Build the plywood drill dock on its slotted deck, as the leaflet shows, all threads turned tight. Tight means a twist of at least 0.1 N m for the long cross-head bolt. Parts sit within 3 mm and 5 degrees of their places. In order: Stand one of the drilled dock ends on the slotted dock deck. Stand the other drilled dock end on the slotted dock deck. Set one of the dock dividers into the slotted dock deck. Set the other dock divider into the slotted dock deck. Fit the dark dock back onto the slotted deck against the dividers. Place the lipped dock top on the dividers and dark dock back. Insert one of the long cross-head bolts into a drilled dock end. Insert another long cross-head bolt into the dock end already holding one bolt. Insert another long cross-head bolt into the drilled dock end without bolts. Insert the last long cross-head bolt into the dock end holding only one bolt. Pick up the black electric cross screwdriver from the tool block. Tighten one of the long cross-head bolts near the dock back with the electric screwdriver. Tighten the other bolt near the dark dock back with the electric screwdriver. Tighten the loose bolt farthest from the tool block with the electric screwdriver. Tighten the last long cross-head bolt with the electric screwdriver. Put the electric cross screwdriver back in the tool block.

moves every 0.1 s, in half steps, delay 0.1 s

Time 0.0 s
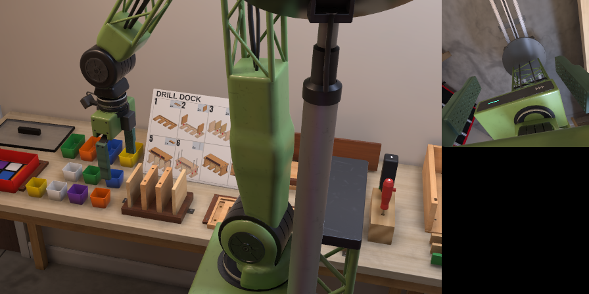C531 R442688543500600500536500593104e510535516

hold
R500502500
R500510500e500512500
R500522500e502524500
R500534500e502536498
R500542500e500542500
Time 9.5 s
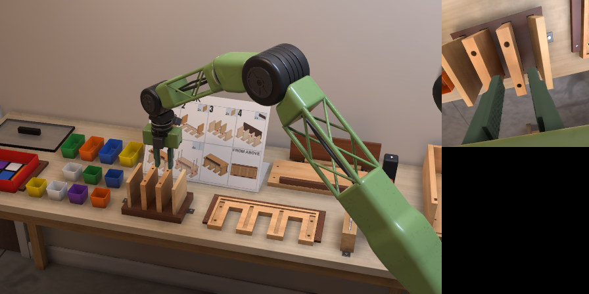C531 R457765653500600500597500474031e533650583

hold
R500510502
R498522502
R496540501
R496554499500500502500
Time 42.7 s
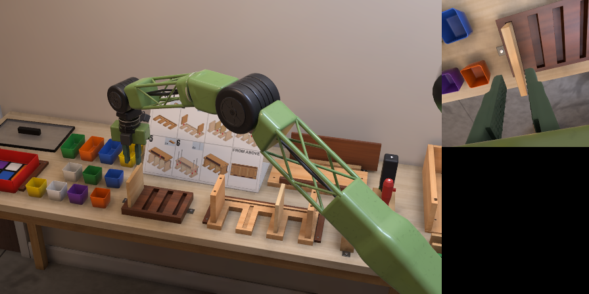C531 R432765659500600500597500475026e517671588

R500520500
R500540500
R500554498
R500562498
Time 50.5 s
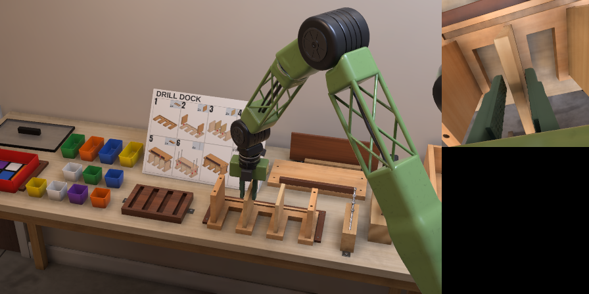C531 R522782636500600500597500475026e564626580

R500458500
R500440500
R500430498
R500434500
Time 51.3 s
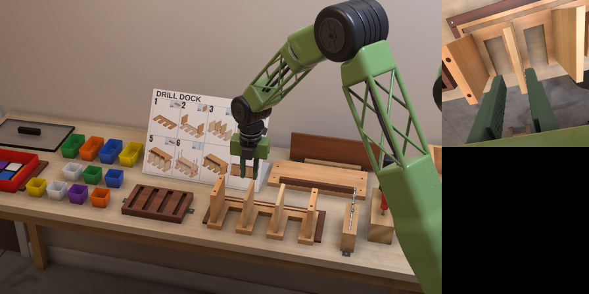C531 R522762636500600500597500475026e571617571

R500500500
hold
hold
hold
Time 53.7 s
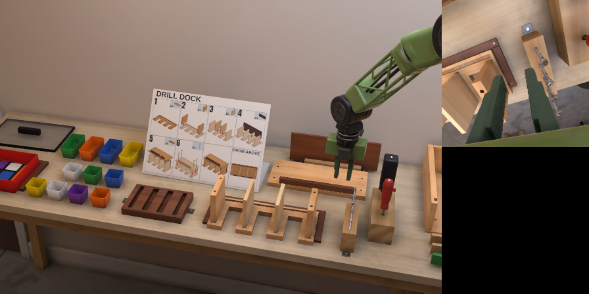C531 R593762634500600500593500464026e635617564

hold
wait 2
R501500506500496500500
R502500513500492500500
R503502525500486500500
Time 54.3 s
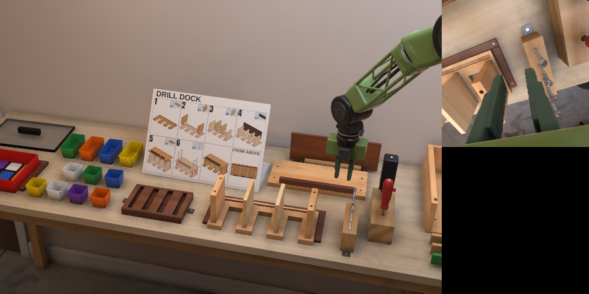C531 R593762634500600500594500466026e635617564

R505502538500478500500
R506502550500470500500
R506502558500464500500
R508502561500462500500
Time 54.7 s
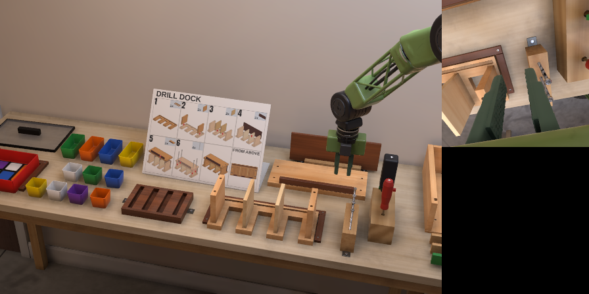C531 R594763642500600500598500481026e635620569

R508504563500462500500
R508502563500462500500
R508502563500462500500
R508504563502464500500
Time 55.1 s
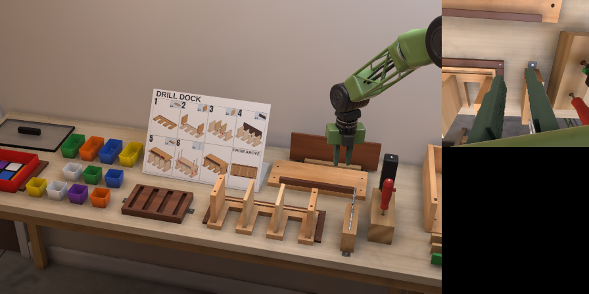C531 R596763657500600499599500513026e636626579

R508502561502464500500
R508504561500462500500
R508502563500462500500
R508502563500462500500
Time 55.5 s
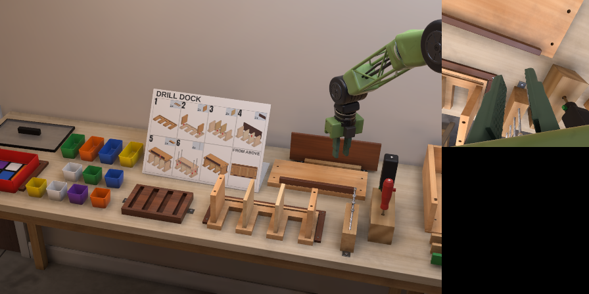C531 R597764670500600500592500540026e637633587

R508502563500462500500
R508504563502462500500
R506504562502462500500
R508502561500462500500
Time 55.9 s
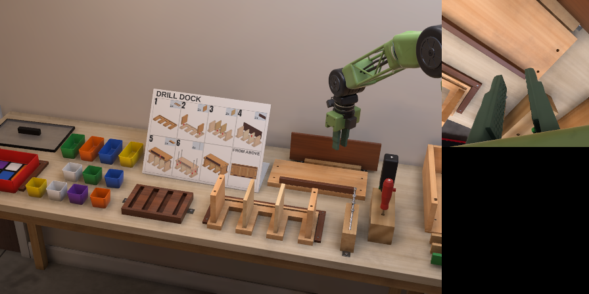C531 R599764684500600500576500564026e637640595

R508504561500462500500
R508504561500462500500
R506502562500464500500
R508502563500464500500
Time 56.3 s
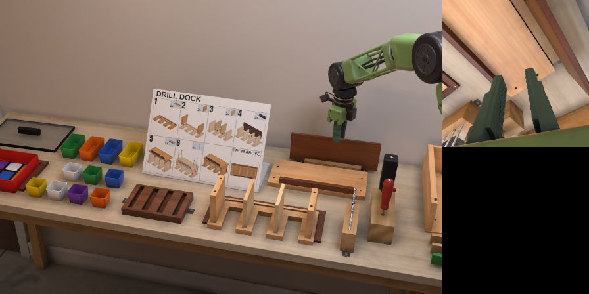C531 R600764697500600499555500584026e638648604

R508502561502464500500
R508504553502468500500
R506504542500474500500
R502502529500482500500
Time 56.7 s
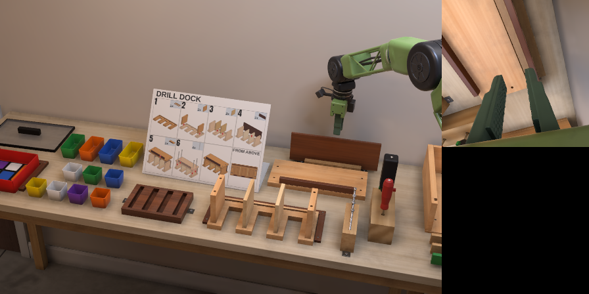C531 R602765709500600500533500595026e638657611

R500500518502488500500
R500498508
hold
hold
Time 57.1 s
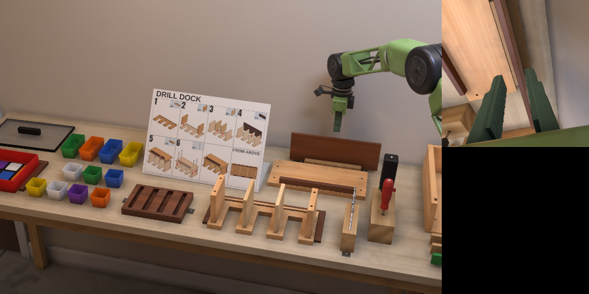C531 R602765713500600500525500597026e638658612

hold
R500510500
R500520500
R500538500498500500500
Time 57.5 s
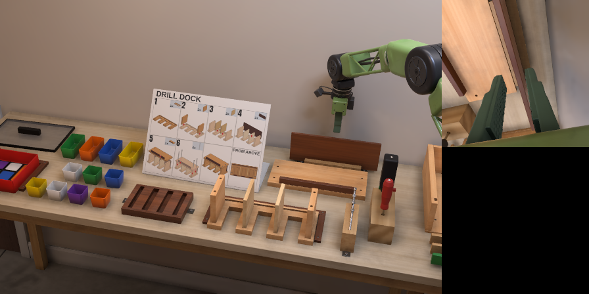C531 R602766713500600500525500597026e638658612

R500552500
R500562500
R500556500
R500542500
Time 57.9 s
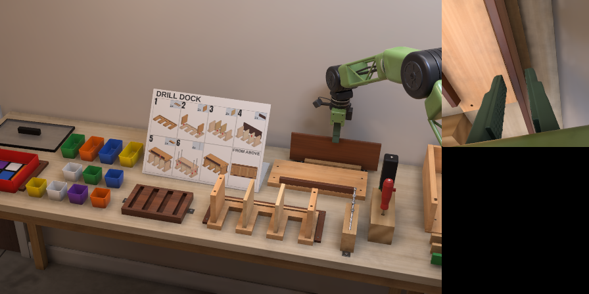C531 R602779713500600500525500597026e637664616

R500528500
R500512500
hold
R500500500
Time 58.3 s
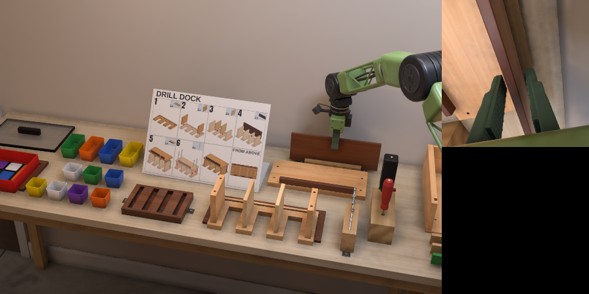C531 R602783713500600499525500597026e637666617

R500498498500500500474
hold
hold
hold
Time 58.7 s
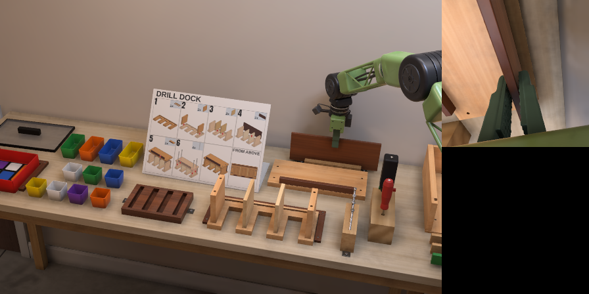C531 R602783713500600499525500597009e637666617

hold
hold
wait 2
R500490500
R500478502
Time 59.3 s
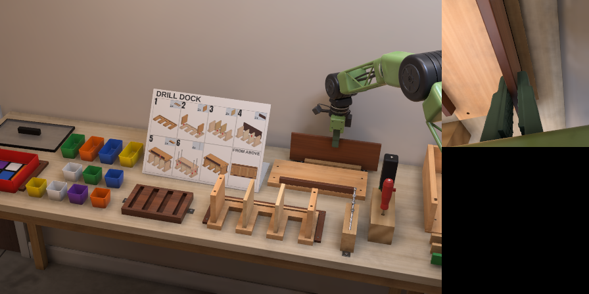C531 R602783713500600499525500597008e637666617

R498456500
R500436500
R500414500
R500402500
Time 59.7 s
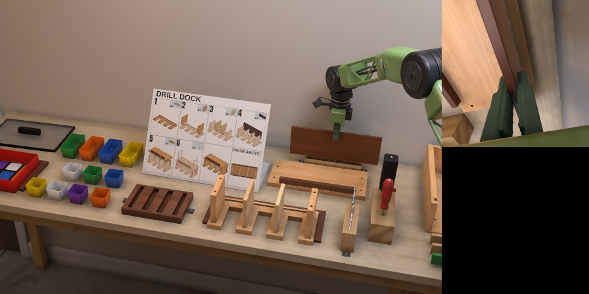C531 R602772713500600499525500597008e638660613

R500394500
R500392500
R500392500
R498392498
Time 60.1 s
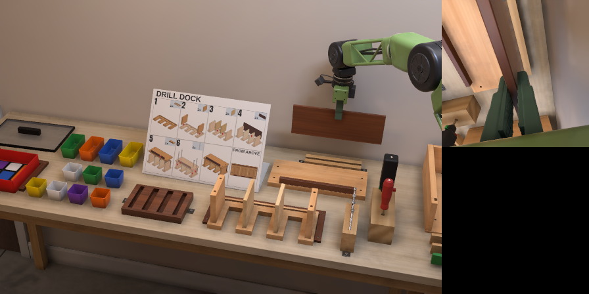C531 R602752713500600499525500597008e639654609

R495394497
R490398490500500502500
R478414477498500502500
R464432464496500501500
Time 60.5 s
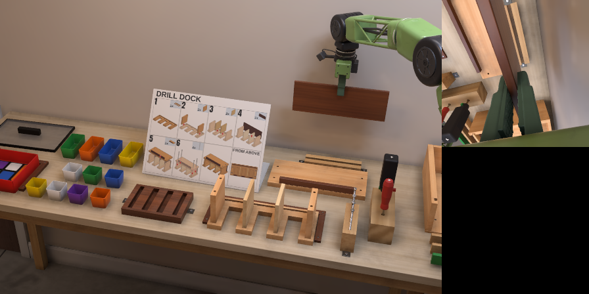C531 R601727711500600499525501597008e640647603

R445458448496500501500
R434484435494500501500
R427506428494500501500
R425520427492500500500
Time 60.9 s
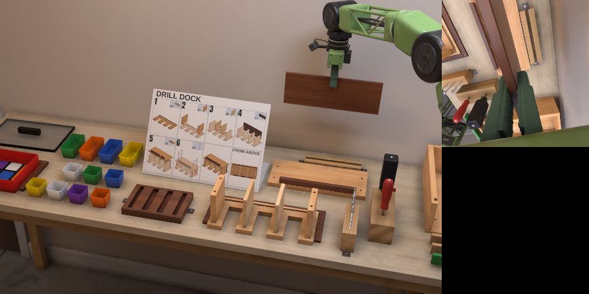C531 R588720699499600496525504597008e634642596

R425526426492500500500
R425528427494500501500
R425526426493500503500
R425524426491500502500
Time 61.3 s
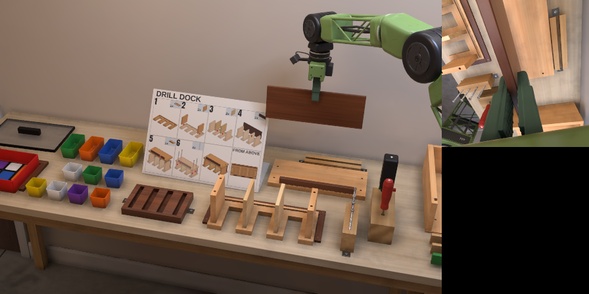C531 R574725685499600491526509596008e628639590

R425526427491500502500
R425528427494500501500
R427532428494500501500
R429538428493500503500
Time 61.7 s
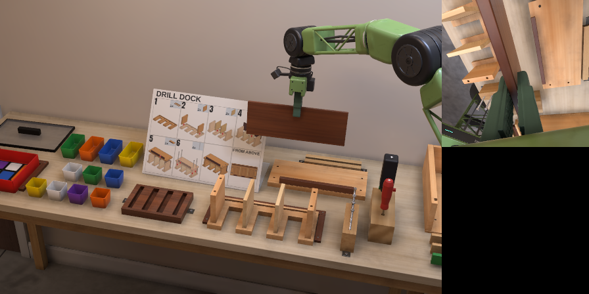C531 R556732667498599486526515596008e617638582

R435552438493500503500
R444566444494500501500
R457582459
R469592471498500502500
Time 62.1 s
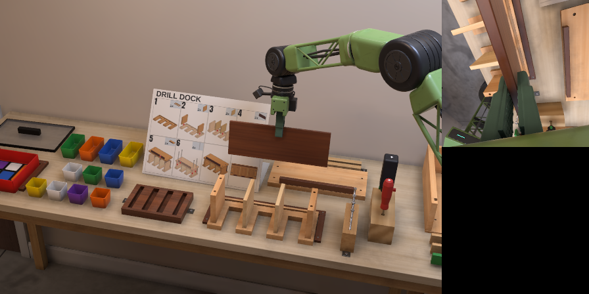C531 R543745654497598481526519595008e609641580

R485598485498500502500
R493600494
R498586498
R500570498
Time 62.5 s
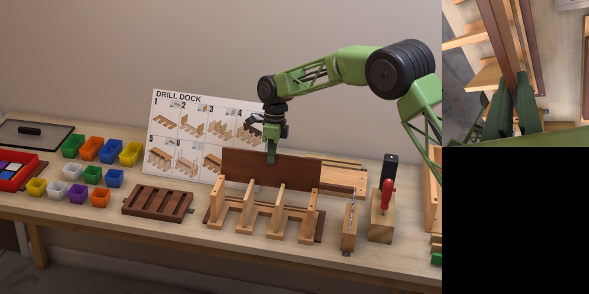C531 R540766651496598480525520595008e604649584

R502546500
R502528500
R502512500
R500502500
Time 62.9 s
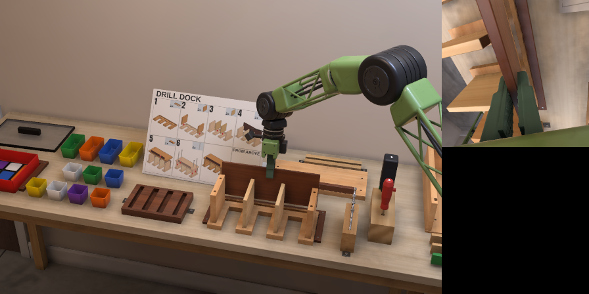C531 R540775651496598480525520595008e602652586

hold
hold
R500506500
R500512502
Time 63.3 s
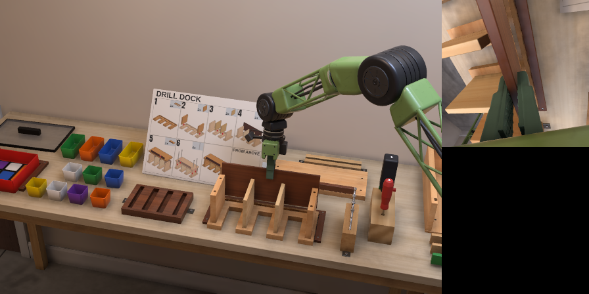C531 R540775651496598480525520595008e602652586

R500516502
R500516502500498500500
R500514500
R500510500
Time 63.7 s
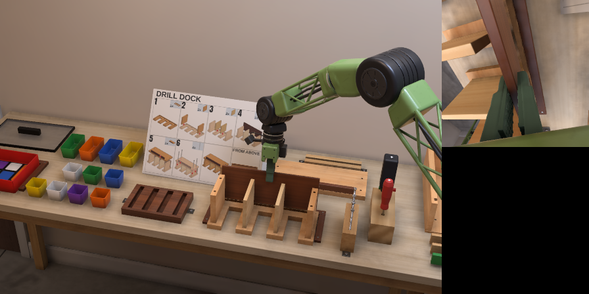C531 R540779651496598480525520595008e601654588

R500506500
R498504500
R496502501
R496500501
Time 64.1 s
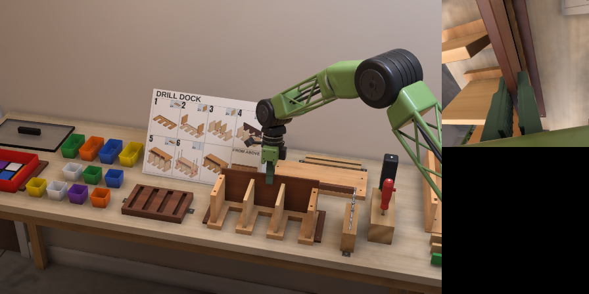C531 R540781651496598480525520595008e601654588

hold
R498502502502502502500
R499502504
hold
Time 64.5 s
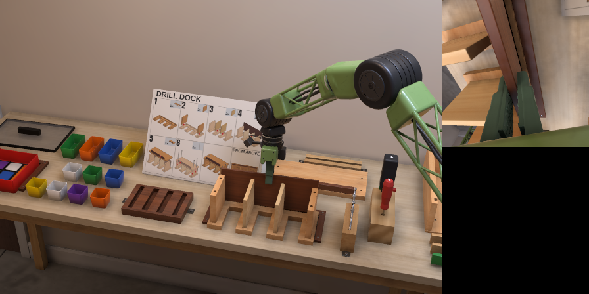C531 R539781652496598480524520595008e601655588

R498502500510502500500
R495500493519502498500
R494502489523500497500
R494504489521500496500
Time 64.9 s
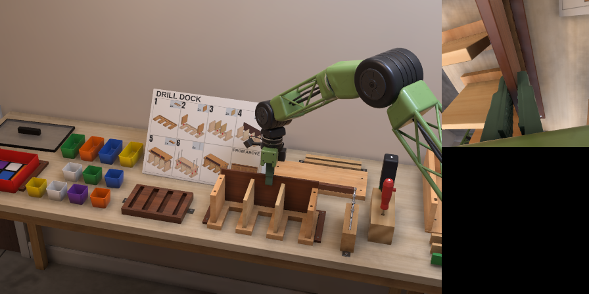C531 R539781651498599487525513596008e600653586

R495506493517500497500
R497506495510500500500
hold
R498500502502500500500
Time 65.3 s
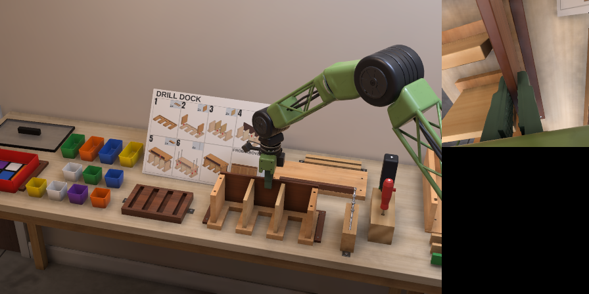C531 R539782649500600499525501597008e599649580

hold
R498500502
R500500500500500500500
hold
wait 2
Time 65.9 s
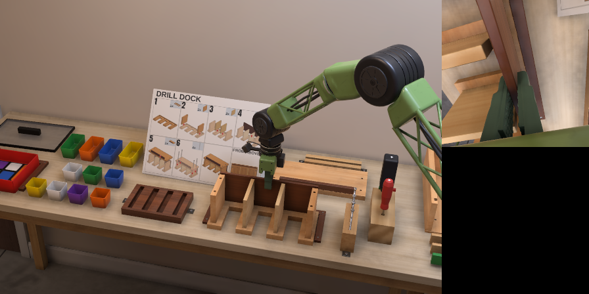C531 R539782649500600499525501597008e599648580

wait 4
R500500500500500500515
hold
hold
hold
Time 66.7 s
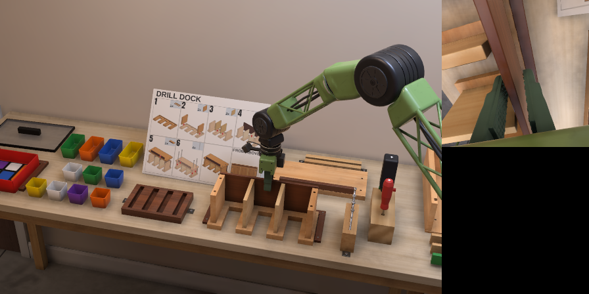C531 R539782649500600499525501597023e599648580

hold
R500494500
R498484502
R498466502
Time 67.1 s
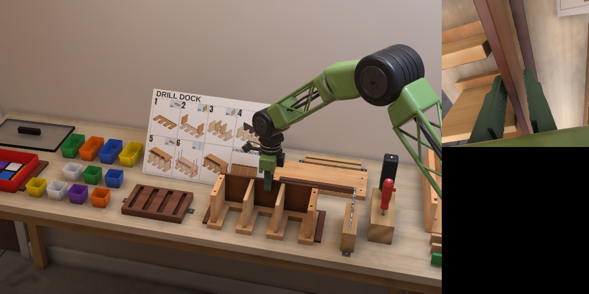C531 R539781649500600499525501597023e599648580

R498446502
R504438503
R511444506
R524466513
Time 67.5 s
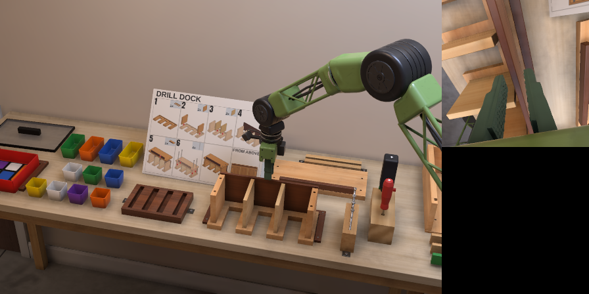C531 R539769650500600499525501597023e602643577

R538492522
R557518532500500500500
R573532542
R582538547
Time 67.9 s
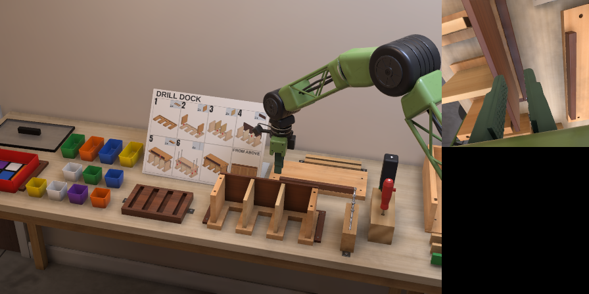C531 R549770655500600499525501597023e607642579

R586542550500500500503
R588542551
R588540551502500500500
R579538545
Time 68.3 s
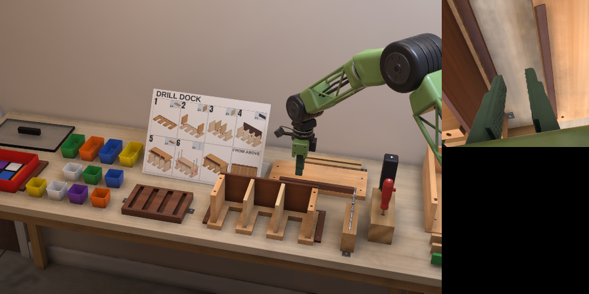C531 R567779666500600499525501597026e615644588

R566532538
R547522528
R533516519
R516506509
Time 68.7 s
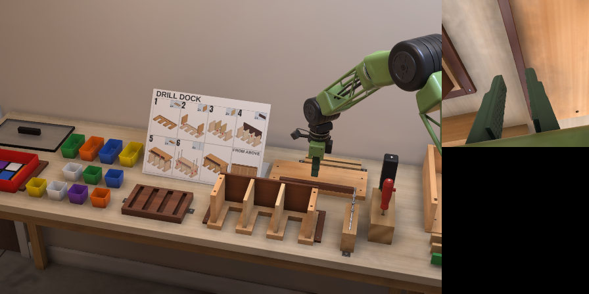C531 R581785673500600500525500597026e623647596

hold
R500500500
hold
hold
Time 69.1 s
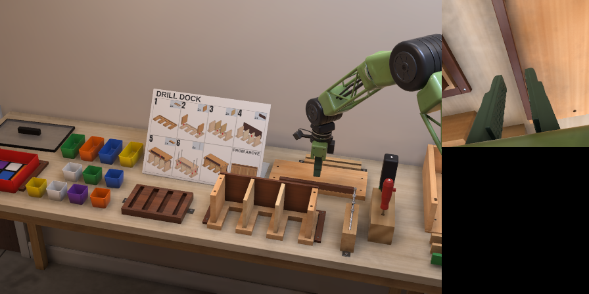C531 R581785674500600500525500597026e623648596

hold
R500500500
R500508500
R500520500
R500536502
R500546502
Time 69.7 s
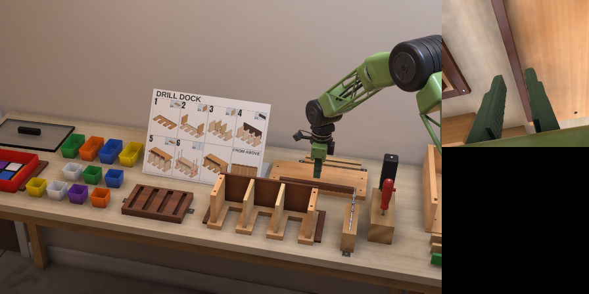C531 R581788674500600500525500597026e623650598

R500548500
R500544500
R500532500
R500524500
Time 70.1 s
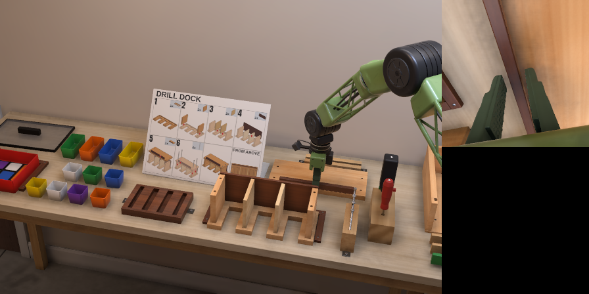C531 R581798674500600500525500597026e621655601

R500512500
R500504500
hold
R500500500500502500474
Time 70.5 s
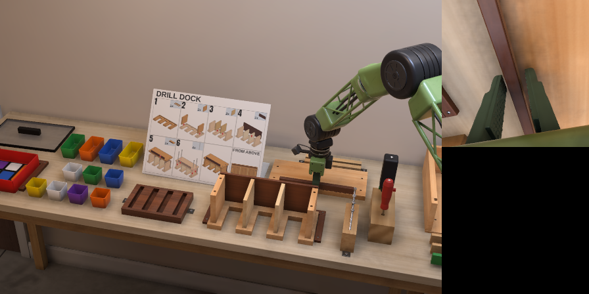C531 R581800674500600500525500597026e620656602

hold
R500500500500500500500
hold
hold
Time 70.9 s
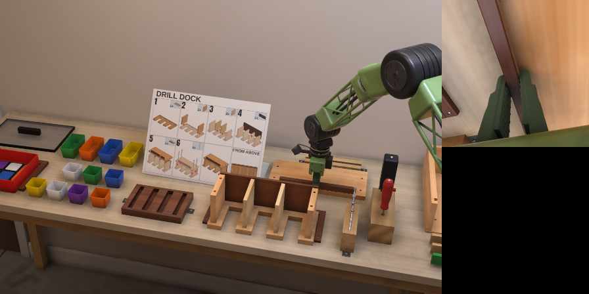C531 R581800674500600500526500597014e620656602

hold
hold
hold
R500490500
R500474500
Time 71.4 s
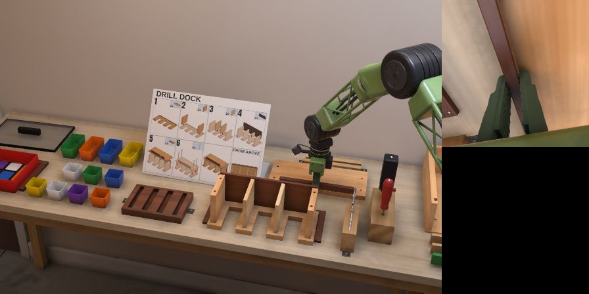C531 R581800674500600499526501597013e620656602

R502448500
R500426500
R500402500
R500388502
